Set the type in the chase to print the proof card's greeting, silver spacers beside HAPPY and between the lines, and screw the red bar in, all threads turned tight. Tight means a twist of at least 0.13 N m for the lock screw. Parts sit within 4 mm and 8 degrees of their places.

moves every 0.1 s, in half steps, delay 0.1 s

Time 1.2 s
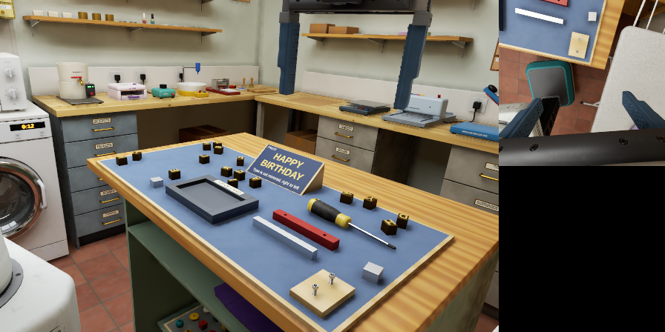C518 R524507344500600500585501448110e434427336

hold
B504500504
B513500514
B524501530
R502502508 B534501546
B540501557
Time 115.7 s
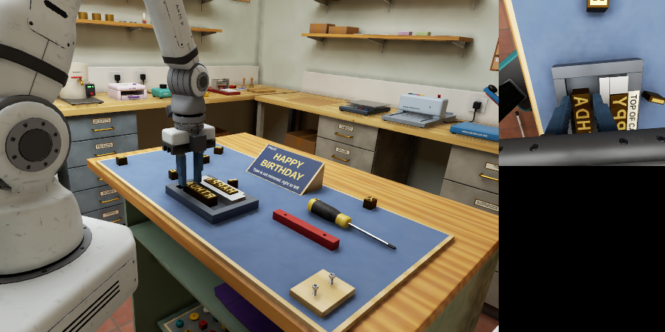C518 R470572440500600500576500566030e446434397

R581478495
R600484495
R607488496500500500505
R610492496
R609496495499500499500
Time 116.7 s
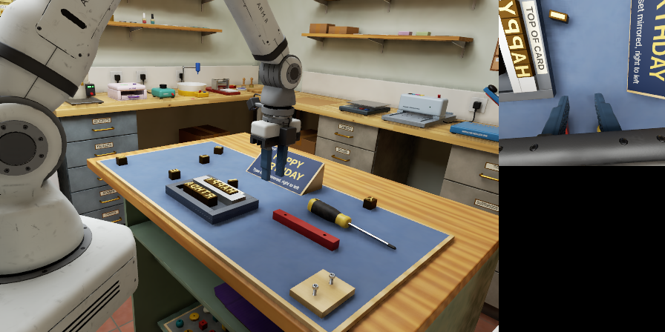C518 R520566438500600500576500566035e469442396

R609502495
R609502495
R607504496
R607506496501498499500
R607508496
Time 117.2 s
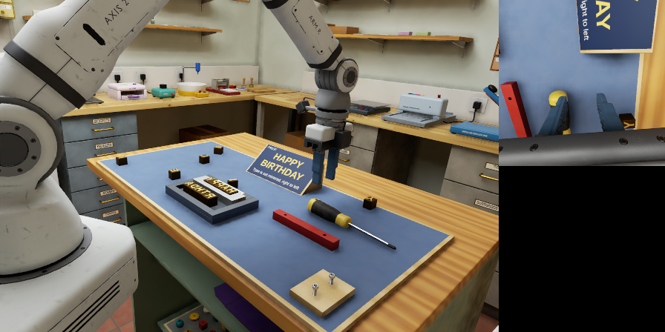C518 R549566437500600500575501566040e485453397

R600510495
R589514495
R564516498
R538514498
R517508500
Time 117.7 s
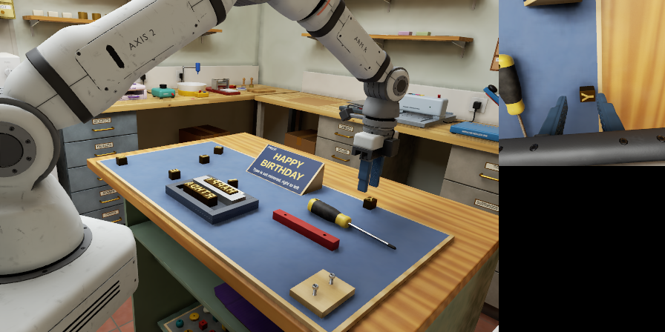C518 R573569436500600500574500567040e499469398

hold
hold
hold
R499508499500502500500
R497518497
R497526497500502500500
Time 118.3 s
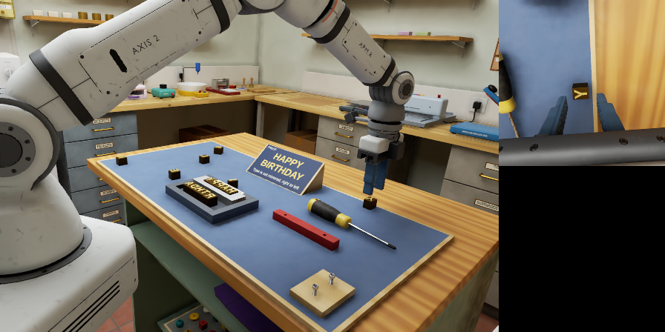C518 R575571436500600500575500567040e501471398

R499528499500502500500
R500526500
R500520500500500500481
R500510500
hold
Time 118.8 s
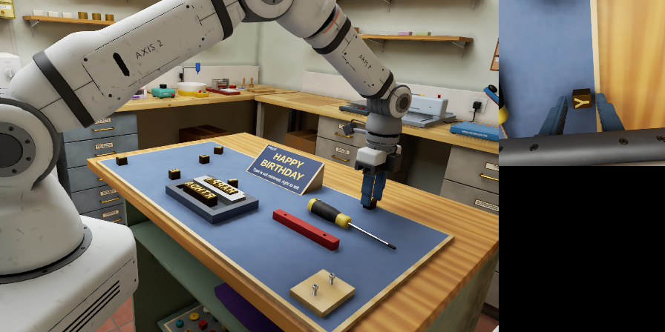C518 R575578435500600500575500566039e502474399

hold
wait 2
R500496500500500500494
R500486500
R497474500
R487468502500504500500
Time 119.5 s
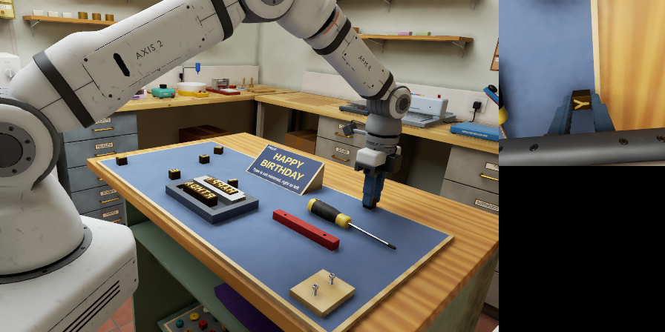C518 R575577435500600500575500566025e502473399

R472468503500510500500
R448468505500528500500
R425468505500548500500
R412474507500566500500
R411480508500576500500
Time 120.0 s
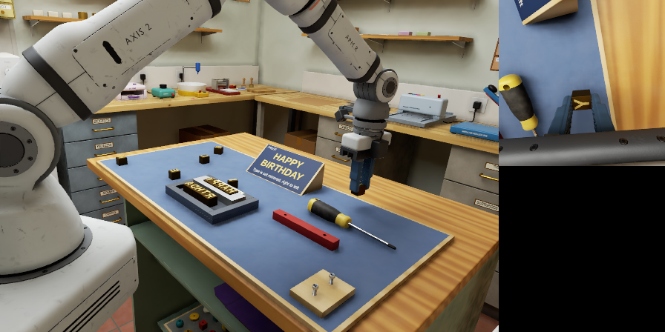C518 R565569436500600500587499550025e494463398

R411484508501580501500
R412484507501582501500
R410488507501582501500
R411490508500582503500
R411492508500582503500
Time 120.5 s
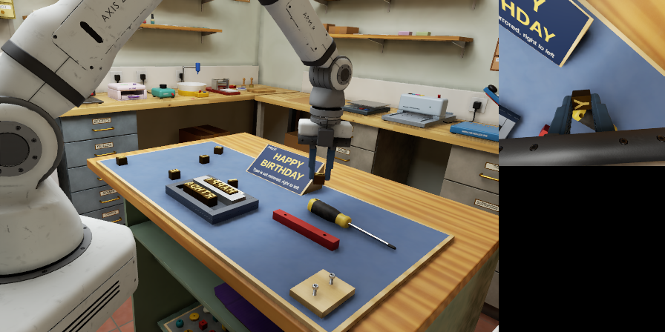C518 R541565438501600500598499480025e480449397

R411492508500584500500
R411492508500584500500
R411494508501582501500
R412496507501582501500
R411496505501582501500
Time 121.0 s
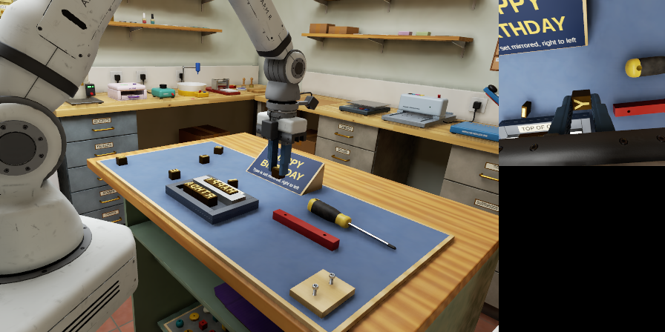C518 R518563440501600500558500419025e467441396

R411496508500582500500
R411500508500584500500
R411502508501584501500
R411502508501582501500
R411502508501582501500
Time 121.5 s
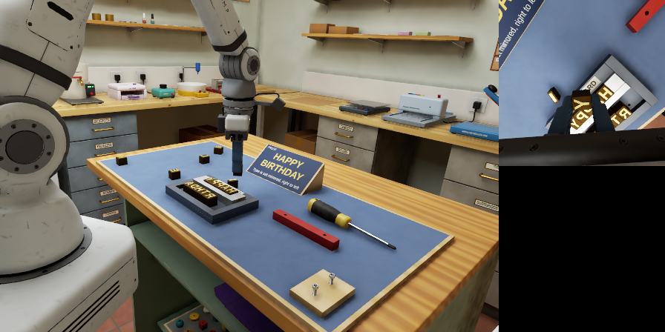C518 R495563442501600500487500401025e454435395

R411506508501582501500
R411510508501572501500
R414514508501556501500
R434516505500534500500
R459514502500516500500
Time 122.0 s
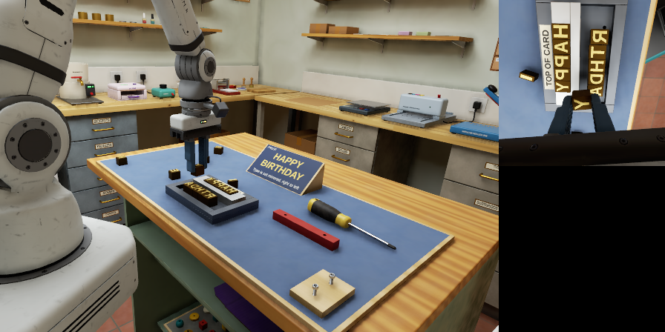C518 R471566444500600500429500429025e444433395

R482510502
hold
hold
hold
R500506500
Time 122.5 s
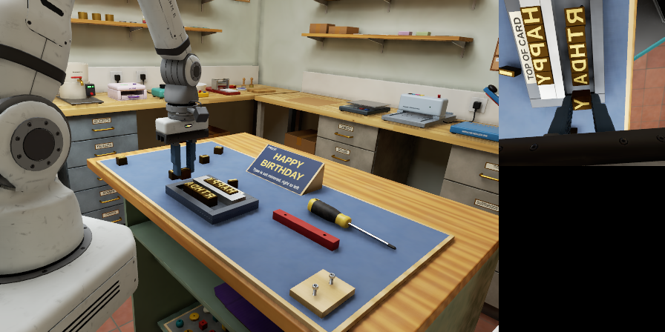C518 R466568445500600500424500434025e443433397

R500516500497500500500
R500520500
R501516499
R501506496
R503502494
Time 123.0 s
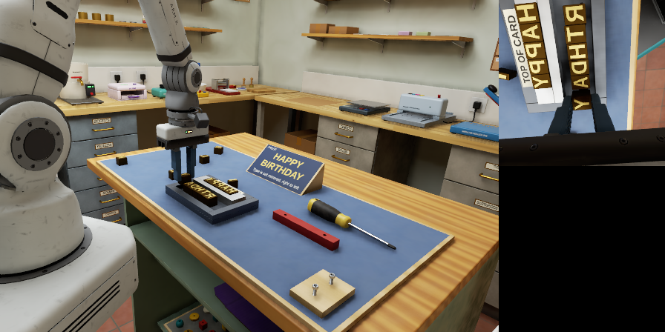C518 R466572444500600499424499434025e444435400

R503502497
R501506499
R500510500
R500514500
R500512500
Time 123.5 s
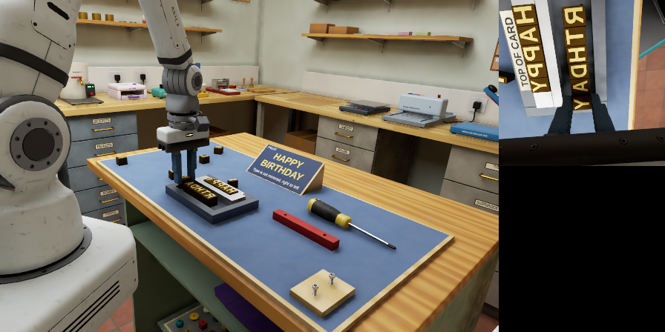C518 R466573444500600499424499434025e445435401

R500508500500500500510
R500504500500500500505
hold
hold
hold
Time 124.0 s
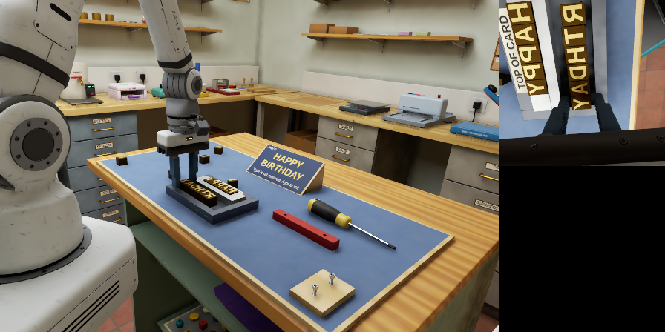C518 R466575444500600499424499434034e446436402

hold
hold
hold
hold
hold
R500488500
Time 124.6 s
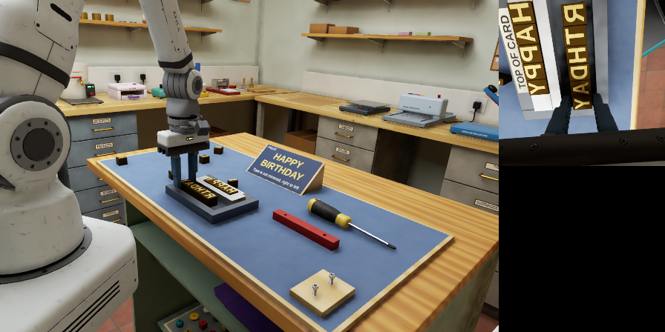C518 R466575444500600499424499434030e446436403

R501476499
R509466503501502499500
R520464508501506499506
R544468521500514500500
R567476532501522501510
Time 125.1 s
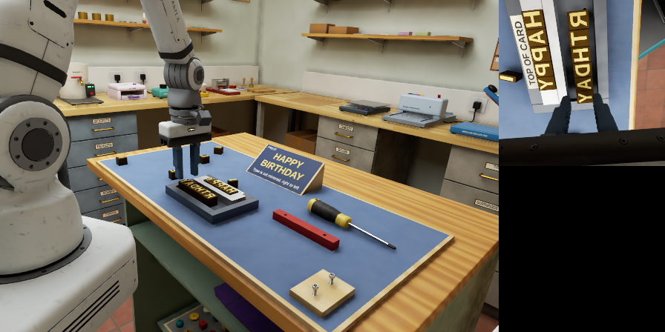C518 R467570444501600499424500435030e444434398

R584488540501528501500
R590500543500528500500
R582510539500526500500
R571518533501522499500
R548520522501514499500
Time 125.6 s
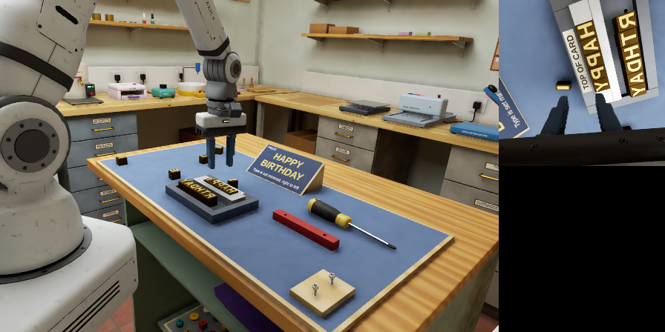C518 R488567455500600499411499455040e454439403

R524520512501508499500
R507512504
R501504501
hold
hold
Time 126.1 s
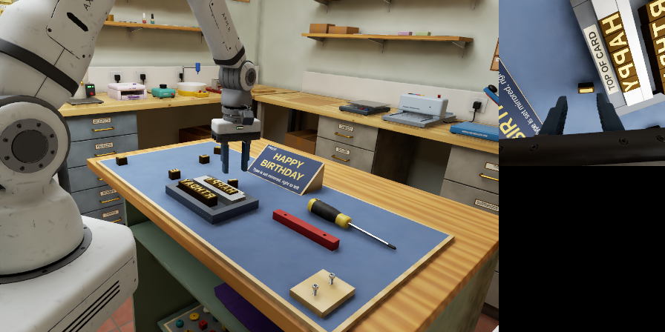C518 R495570458500600500408500462040e459443407

R499510499
R499520499
R499528499499498501500
R500530500
R500526500
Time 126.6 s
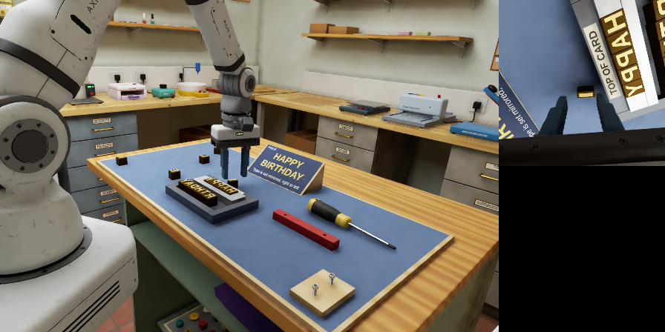C518 R495575458500600500408500461040e460445409

R499518499
R499508499
hold
R500500500
R500500500500500500481
hold
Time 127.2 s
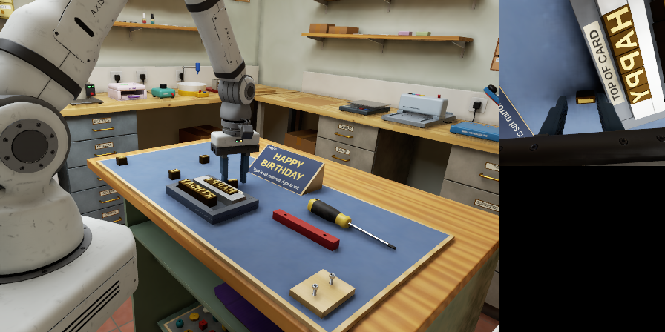C518 R495578458500600500408500461040e462447411

R500500500
hold
hold
hold
R500498500500500500494
R500488500
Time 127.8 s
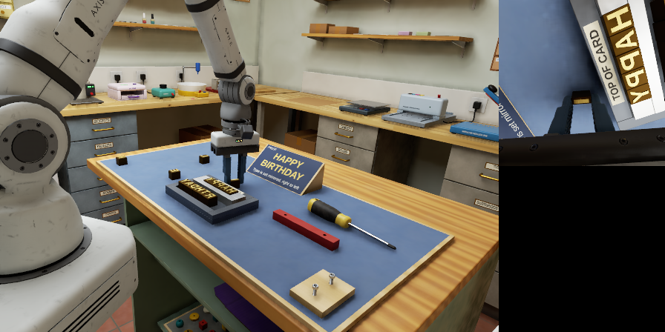C518 R495578458500600500408500461025e462447411

R500474500
R500456500
R500446497
R496448484500498500500
R491456466500492500500
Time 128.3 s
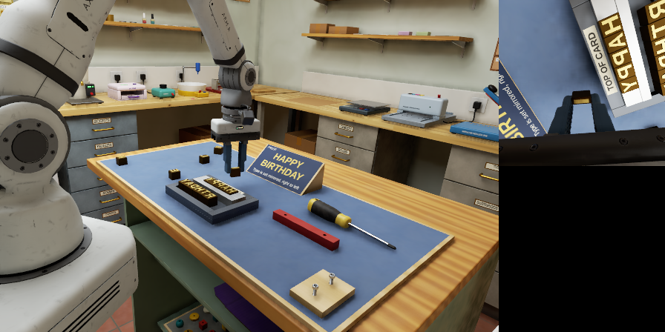C518 R495570458500600500408500461024e459443407

R484468439500484500500
R478478414500478500500
R475490400500474500500
R473498398500474500500
R475510406497476500500
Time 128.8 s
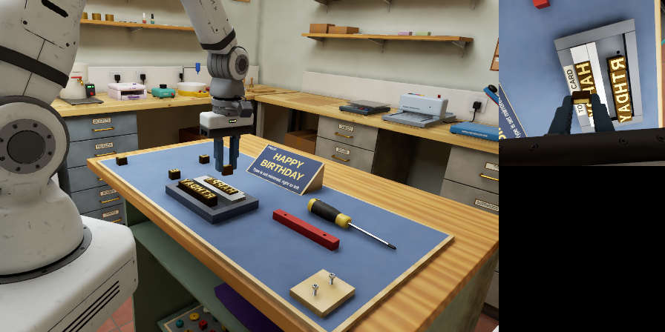C518 R490563438500600501416501445024e452434393

R477516418497478500500
R485520444500486500500
R491520469500494500500
R497514489
hold
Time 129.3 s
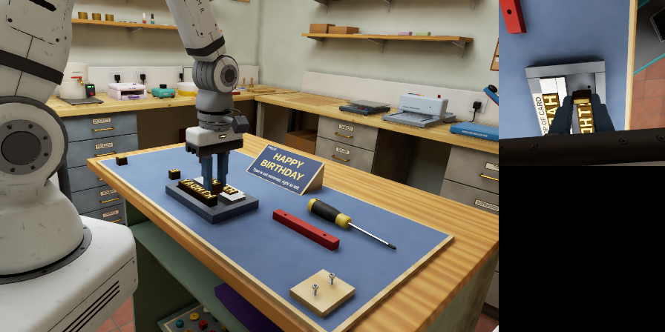C518 R486567423500600501424501435024e450431385

hold
hold
R504488504
R513476510
R531472525
